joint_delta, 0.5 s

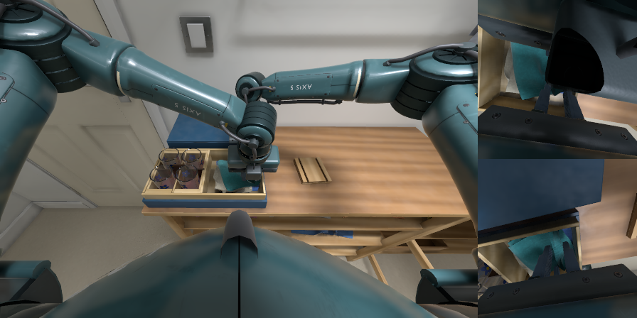R joints 100 16 -106 87 -67 82 66, 432 -28 60, -21 0 -98, 0 -100 0, 22. L joints 109 7 -109 110 -89 70 -79, 371 -32 62, 20 -1 -98, -1 -100 1, 25. Torso joints 321. Base. Head 0 48. Camera 108 0 427, 67 0 -74, 0 -100 0

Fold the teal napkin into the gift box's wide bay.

R539502528496533542508503 L547522543510562540479503
